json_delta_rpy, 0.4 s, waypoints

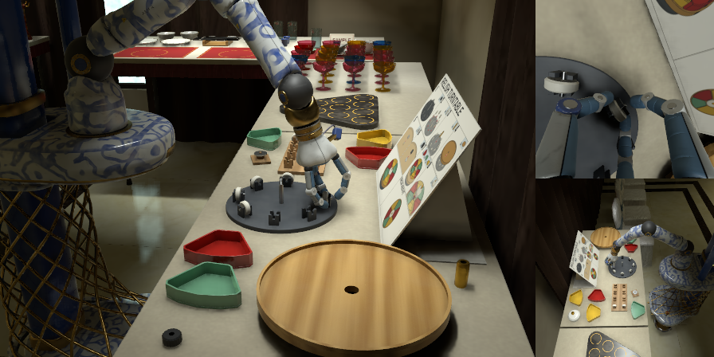R 640 -90 32, 31 0 -95, 47 -87 16, 30, tips 0 -27 146, 15 8 143, -22 14 147. Base. Camera 714 -1252 574, -17 90 -39, 98 17 -2

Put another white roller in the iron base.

{"arm": {"position": {"x": 0.1, "y": 0.0, "z": -0.3}, "grip": 0.32, "thumb": {"thumb_x": 0.0, "thumb_y": -5.0, "thumb_z": 0.0}, "index": {"index_x": 11.3, "index_y": 6.3, "index_z": 3.2}, "middle": {"middle_x": -5.5, "middle_y": 1.8, "middle_z": 0.0}}}
